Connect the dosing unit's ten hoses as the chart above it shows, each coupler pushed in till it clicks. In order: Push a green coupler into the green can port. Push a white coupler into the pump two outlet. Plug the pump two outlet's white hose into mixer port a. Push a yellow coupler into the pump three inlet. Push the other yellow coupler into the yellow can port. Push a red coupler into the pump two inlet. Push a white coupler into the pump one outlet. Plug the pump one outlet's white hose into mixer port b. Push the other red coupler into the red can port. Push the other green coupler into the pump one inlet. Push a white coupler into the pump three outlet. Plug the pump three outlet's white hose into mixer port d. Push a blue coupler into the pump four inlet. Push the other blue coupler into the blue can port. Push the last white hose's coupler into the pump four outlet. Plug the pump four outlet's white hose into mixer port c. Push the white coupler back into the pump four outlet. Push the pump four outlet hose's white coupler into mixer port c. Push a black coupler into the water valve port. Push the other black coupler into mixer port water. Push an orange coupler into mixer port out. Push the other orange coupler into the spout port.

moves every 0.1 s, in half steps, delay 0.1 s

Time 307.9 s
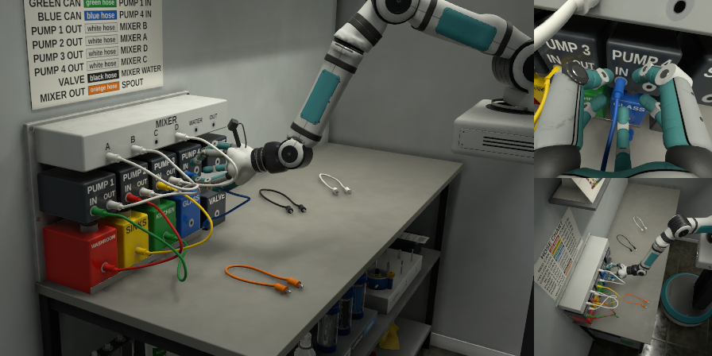C517 R466611623410528533543572554051t500466647i532490646m520527646r481527647l468490646e572506607

R554426509497514480500
R531430514493522466500
R518460515487520461500
R513498517478516462500
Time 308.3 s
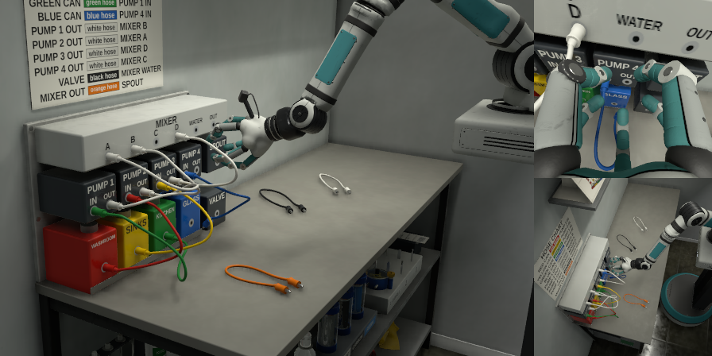C517 R476597625420545541560565546056t500464647i534489646m521529646r479529647l466489646e583487606

R510520521474514465500
R508524518472510471500
R509528516473508475500
R510532519470506483500
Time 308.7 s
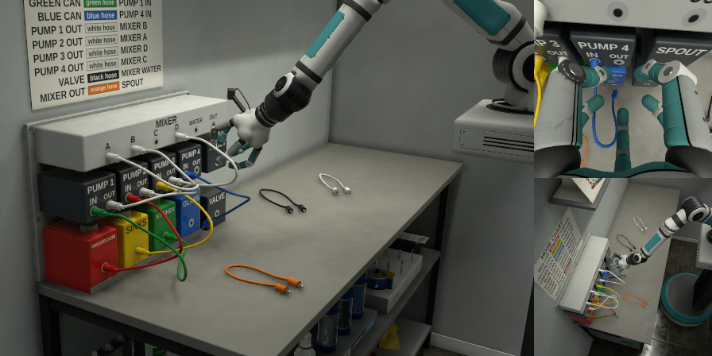C517 R479603629438570536578555528056t500464647i534489646m521529646r479529647l466489646e586483610

R510538519465502490500
R511544521462500493500
R513566524452494497500
R514588526442490507500
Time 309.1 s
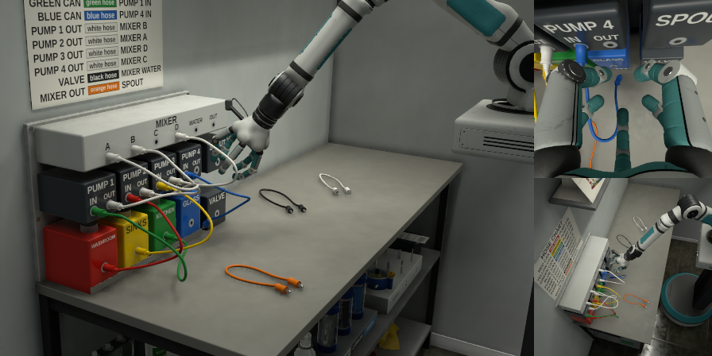C517 R480613632444581515583554512056t500464647i534489646m521529646r479529647l466489646e584485617

R516582521449494511500
R510558512465500515500
R507544505475504516500
R502542501485508518500
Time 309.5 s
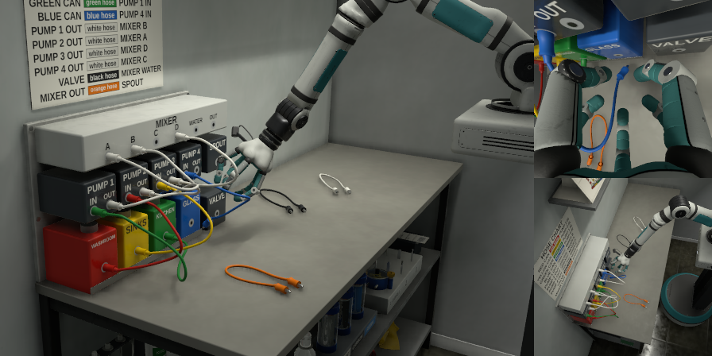C517 R482629635437576487577563495056t500464647i534489646m521529646r479529647l466489646e579495630

R494538498495510515500
R486534493500508511500
R481530489
R488520491
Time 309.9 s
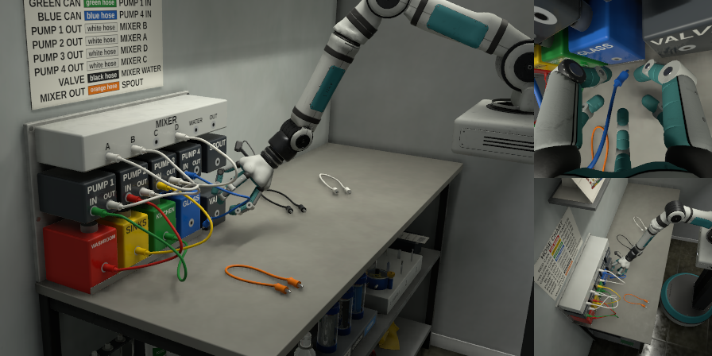C517 R479637634429570488570570488056t500464647i534489646m521529646r479529647l466489646e574504631

hold
hold
hold
R497506503490504503500
